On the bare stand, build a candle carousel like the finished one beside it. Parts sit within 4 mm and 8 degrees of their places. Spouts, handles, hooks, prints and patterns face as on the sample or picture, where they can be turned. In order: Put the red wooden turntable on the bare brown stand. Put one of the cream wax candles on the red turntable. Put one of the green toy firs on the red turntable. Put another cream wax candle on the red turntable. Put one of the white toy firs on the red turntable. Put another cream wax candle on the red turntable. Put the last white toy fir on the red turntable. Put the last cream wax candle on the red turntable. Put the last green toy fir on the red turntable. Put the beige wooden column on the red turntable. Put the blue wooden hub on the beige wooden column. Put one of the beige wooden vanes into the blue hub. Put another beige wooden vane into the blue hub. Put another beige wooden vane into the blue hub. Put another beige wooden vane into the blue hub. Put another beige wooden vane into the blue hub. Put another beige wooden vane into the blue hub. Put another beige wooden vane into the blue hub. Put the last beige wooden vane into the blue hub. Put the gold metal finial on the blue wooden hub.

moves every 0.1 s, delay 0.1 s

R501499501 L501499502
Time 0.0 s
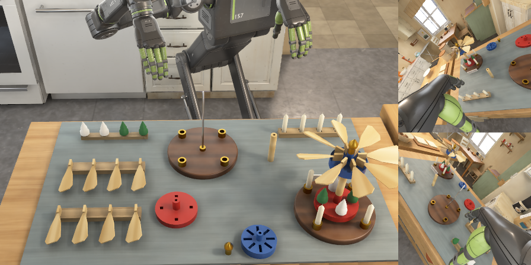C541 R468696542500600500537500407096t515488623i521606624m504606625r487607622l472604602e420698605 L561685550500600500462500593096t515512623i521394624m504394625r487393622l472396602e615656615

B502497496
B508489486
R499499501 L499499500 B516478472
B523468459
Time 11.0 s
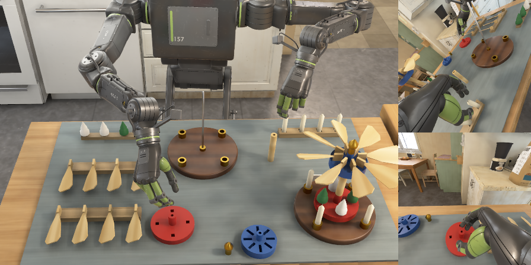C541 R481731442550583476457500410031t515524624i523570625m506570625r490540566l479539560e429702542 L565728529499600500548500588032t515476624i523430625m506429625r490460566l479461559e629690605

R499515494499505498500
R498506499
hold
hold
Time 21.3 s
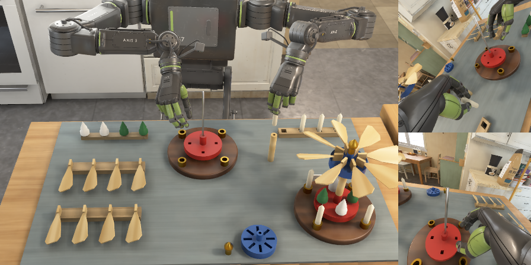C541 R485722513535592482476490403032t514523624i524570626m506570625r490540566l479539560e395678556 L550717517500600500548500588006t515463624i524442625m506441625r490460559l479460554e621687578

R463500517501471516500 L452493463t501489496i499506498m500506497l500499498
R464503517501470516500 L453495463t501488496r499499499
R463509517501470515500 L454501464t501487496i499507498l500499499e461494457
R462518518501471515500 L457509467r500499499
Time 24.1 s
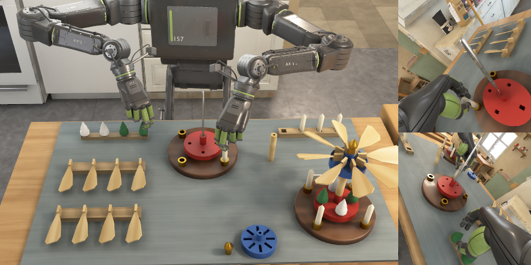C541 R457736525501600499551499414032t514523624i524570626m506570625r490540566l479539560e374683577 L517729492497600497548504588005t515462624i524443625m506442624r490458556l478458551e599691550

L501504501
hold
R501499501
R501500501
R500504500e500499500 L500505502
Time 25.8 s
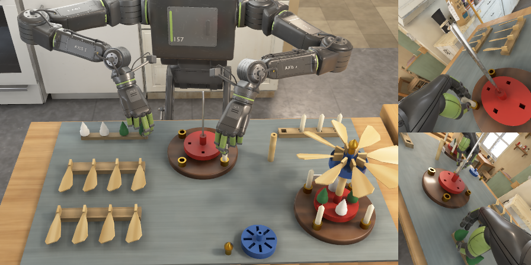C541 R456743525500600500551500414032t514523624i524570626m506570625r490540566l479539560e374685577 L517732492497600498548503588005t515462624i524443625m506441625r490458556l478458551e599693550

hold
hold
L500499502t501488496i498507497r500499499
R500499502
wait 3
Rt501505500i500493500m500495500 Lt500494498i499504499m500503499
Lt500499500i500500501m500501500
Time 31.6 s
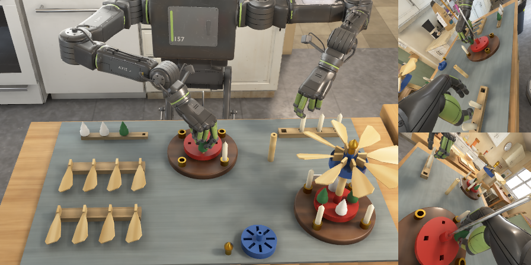C541 R502733497503599489587492452013t514532624i524558625m506561625r490543556l478541551e411684546 L579727528500600500569500572032t515477624i524430625m506429625r490460566l479460559e629689612

Rt502514496i499493498
hold
R499502501 L499500501
R499504501 L499505501
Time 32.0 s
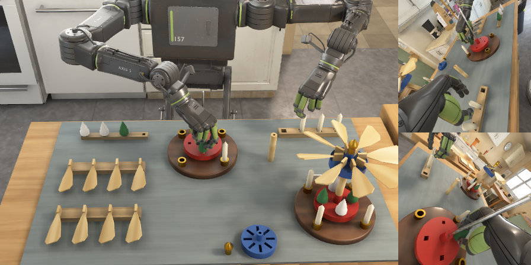C541 R502733497503599489587492452012t514532624i524558625m506561625r490543556l478541551e411684546 L579727528500600500569500572032t515477624i524430625m506429625r490460566l479460559e629689612

R498506501 L499511501
R498507501 L499515501
R499508501 L499515501
L499512501
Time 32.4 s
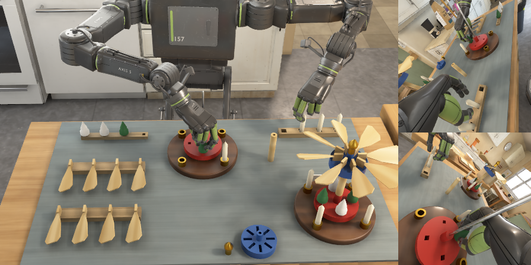C541 R502734497503599489587492452012t514532624i524558625m506561625r490543556l478541551e411685546 L579733528500600500569500572032t515477624i524430625m506429625r490460566l479460559e629689612

L499507501
R498502501 L499503501
R498499501
hold
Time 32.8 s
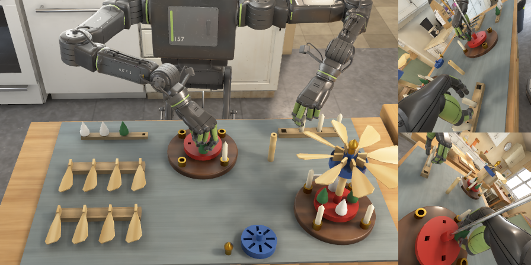C541 R502734497503599489587492452012t514532624i524558625m506561625r490543556l478541551e411685546 L579736528500600500569500572032t515477624i524430625m506429625r490460566l479460559e629689612

hold
Rt503512497i498494498
Rt503510497
Rt502506498i499496499m500495498 Lt500495500i500504500m500504500
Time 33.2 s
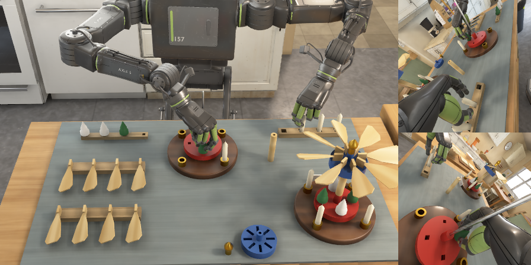C541 R502734497503599489587492452013t515532624i524558625m506561625r490543556l478541551e411685546 L579736528500600500569500572032t515477624i524430625m506429625r490460566l479460559e629689613

Rt500502499i500499499m500499499
Rt500499500i500501500m500501500 Lt500495500i500505500m500504500
Rt500497500i500503500m500504500 Lt500496500i500505500m500504500
Rt500495500i500505500m500506500 Lt500496500i500505500m500504500
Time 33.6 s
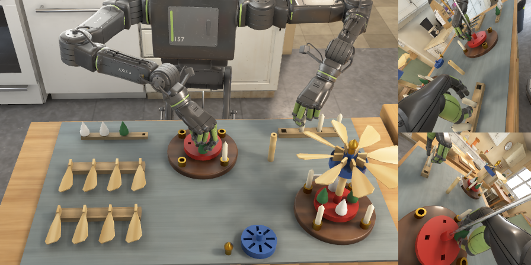C541 R502734497503599489587492452015t514530624i524559625m506562625r490543556l478541551e411685546 L579736528500600500569500572023t515472624i524434625m506433625r490460566l479460559e629689613

Rt500491500i500513500m500510500r500500503l500500503 Lt500496500i500505500m500504500
Rt500494500i500511500m500507500r500499503l500499503 Lt500496500i500505500m500504500
Rt501497500i499506500m500503500r500498507l501498506 Lt500496500i500505500m500504500
Rr500499503l500499504 Lt500496500i500505500m500504500
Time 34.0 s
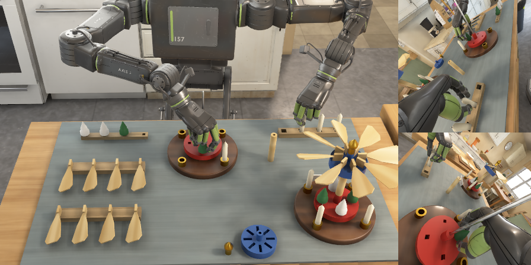C541 R502734497503599489587493452033t514523624i524571625m506571625r490542559l478541554e411685546 L579736528500600500569500572012t515467624i524441625m506438625r490460566l479460559e629689613

Rr500500502 Lt500495500i500505500m500504500
Ri500499500r500500502l500500502 Lt500501500i500501500m500504501
Lm500502500
Rr500500502 Lt501493498i499504499m500501499
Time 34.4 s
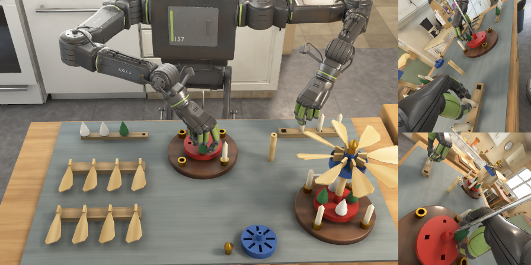C541 R502734497503599489587492452033t515523624i524570625m506570625r490541563l478540558e411685546 L579736528500600500569500572009t515466625i524443626m506442626r490460566l479460559e629689613

Rr500500502l501500501 Lt501486496i499506498m500502498r500500497l500500498
R499496501r500500502 L499497501i499506498
R499485502 L499486501i499507498m500504498r500500497l501500497
R498474501500501500500r500499501l500499501e502483501 L497474501m500505498r500500497
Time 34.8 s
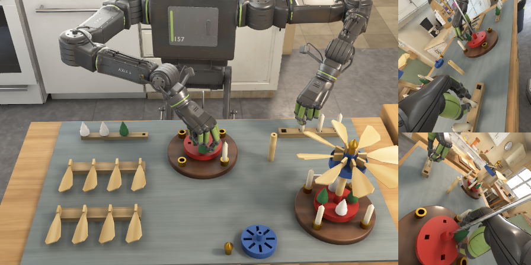C541 R502733497503599489587493452033t515523624i524570625m506570625r490541565l479540559e411684546 L579735528500600500569500572006t515463624i524444626m506442625r490460563l479460558e629689612

R490474498501507500500e496482504 L489468501r500500497l501500498
R478479496502514500500e489485507 L478467500r500500497l500500498
R461485498503519500500e477487513 L463472499
R447491502503521500500e465491520 L451478498t502490497r500499497l500500498
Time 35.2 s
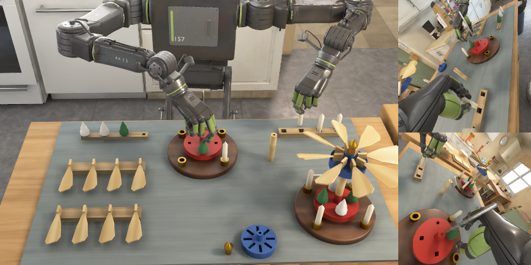C541 R496723496501600491579494440033t515523624i524570625m506570625r490540566l478539560e406677550 L573722528500600499569501573005t515464624i525444626m506442625r490460560l479460555e629690605

R441496509503521499500e460494525 L445483496501501500500
R441499515503519499500e460496529 L444487495l500499498
R443501520502517500500 L445491495e484494451
R444502524502516501500 L445494495r499499499l500499498e480490451
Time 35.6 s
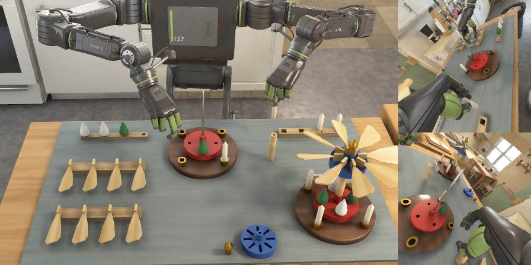C541 R470722500501600495557496418033t515523624i524570625m506570625r490540566l478539560e388675563 L549716526500600501570500572005t515464624i525444626m506442625r491459558l479460553e624688584

R446503527502514500500 L445496494
R447505529503512500500 L446501495
R448506530503511500500 L451508495i498506497r500499499l500499499
R449507530502510500500 L459514497
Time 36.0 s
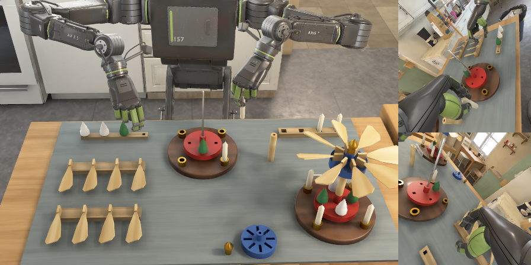C541 R447724512500600498539498408033t515523624i524570625m506570625r490540566l478539560e372679581 L525716523500600501570500572005t515464624i525444626m506442625r490459557l478459551e611686563

R454511529501508500500 L475518499t502488496i498507497r500499499
R461515526501506500500 L491519501m499505497r500499499
R476520517501503501500 L500512501t502487496
R491521508501502501500 L502504501i498508497m500506497
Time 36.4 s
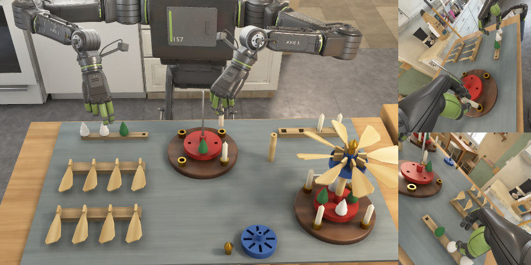C541 R427730524501600499528499404032t515523624i524570625m506570625r490540566l478539560e364686600 L516723523500600501569500572005t515463624i524444625m506442625r490457556l478458551e607688558

R498514502 Lm500505498
L501499500
hold
R501498501
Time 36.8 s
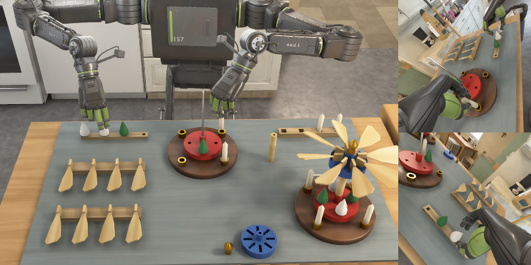C541 R426736524500600500527500404032t515523624i524570625m506570625r490540566l478539560e364687601 L516724522499600501569500572005t515463624i524444625m506442625r490457556l478458550e607689558

hold
hold
R502499500
R503499500 L502500500
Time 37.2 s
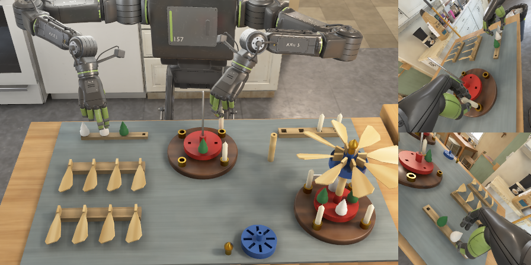C541 R426736524500600500527500404032t515523624i524570625m506570625r490540566l478539560e364687600 L516724523499600500569500572005t515463624i524444625m506442625r490457556l478458550e607689558

Lt502487496i498509497m500506498
L502499501
Lm500506497
Lt502486495
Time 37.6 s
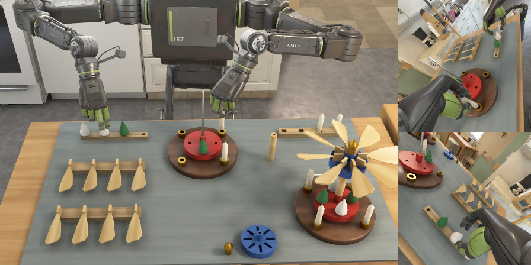C541 R427736524500600500527500404032t515523624i524570625m506570625r490540566l478539560e364687600 L516724522499600500569500572005t515463624i524445626m506443625r490457556l478458550e608689558

L501500502499499500500
L502501503498499501500
L502503503498500502500
L501505503498500501500
